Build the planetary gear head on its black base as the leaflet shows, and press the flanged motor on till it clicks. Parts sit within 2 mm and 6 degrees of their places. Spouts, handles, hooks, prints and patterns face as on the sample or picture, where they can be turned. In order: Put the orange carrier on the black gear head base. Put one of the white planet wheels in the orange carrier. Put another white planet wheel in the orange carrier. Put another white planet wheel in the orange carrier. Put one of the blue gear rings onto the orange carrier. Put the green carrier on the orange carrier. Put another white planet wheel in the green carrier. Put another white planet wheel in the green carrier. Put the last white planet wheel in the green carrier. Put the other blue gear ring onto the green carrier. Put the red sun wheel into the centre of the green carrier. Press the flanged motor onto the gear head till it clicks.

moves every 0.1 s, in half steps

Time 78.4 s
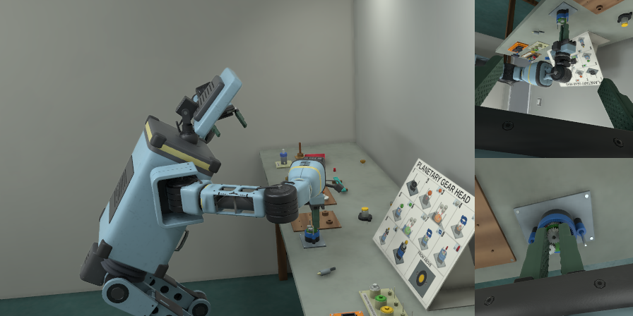C516 R555696686500600500502500400013e521644617 L486623764545561435587488549110e450643854

R500512500
R500512500
R500510500
hold
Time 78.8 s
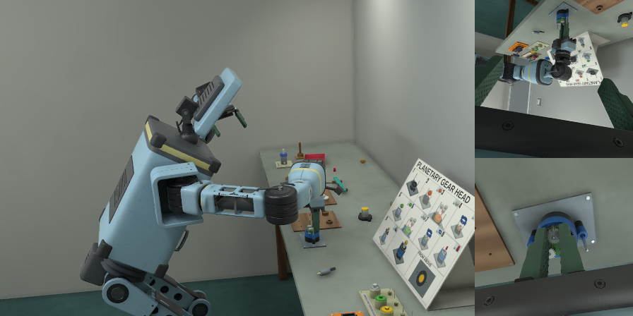C516 R555698686500600500502500400013e521645617 L486623764545561435587488549110e450643854

hold
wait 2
R498502498500500500510
R498502498500500500506
hold
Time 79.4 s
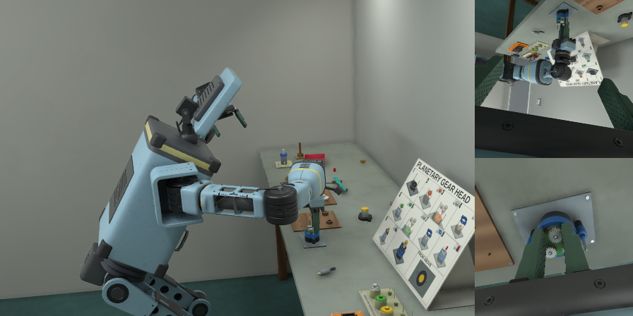C516 R555698686500600500502500400019e521645616 L486623764545561435587488549110e450643854

hold
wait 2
R500494500
R498484500
R486472496
